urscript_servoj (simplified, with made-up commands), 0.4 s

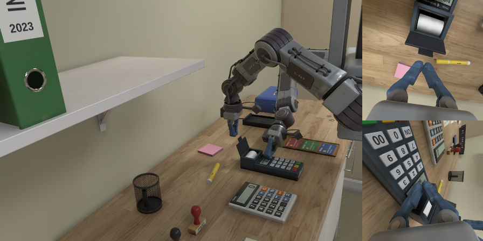R joints 98 24 31 122 -26 13 -14, 295 20 49, 16 85 -50, 10 49 87, 0. L joints 127 -12 37 81 32 -44 3, 422 19 122, 0 0 -100, 10 100 0, 0. Torso joints 562. Base. Camera 76 1038 603, 45 -81 -36, -89 -46 -8
right: servoj([1.7094, 0.4179, 0.5381, 2.1232, -0.4604, 0.2292, -0.2479])
right: rq_move(255)
left: servoj([2.2120, -0.2036, 0.6457, 1.4184, 0.5622, -0.7624, 0.0541])
left: rq_move(255)
set_torso([0.562])
set_base([0.000, 0.000, 0.0000])

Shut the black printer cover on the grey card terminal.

right: servoj([1.6966, 0.4137, 0.5364, 2.1123, -0.4653, 0.2290, -0.2538])
left: servoj([2.1800, -0.2091, 0.6353, 1.4155, 0.5542, -0.7284, 0.0575])
left: rq_move(254)
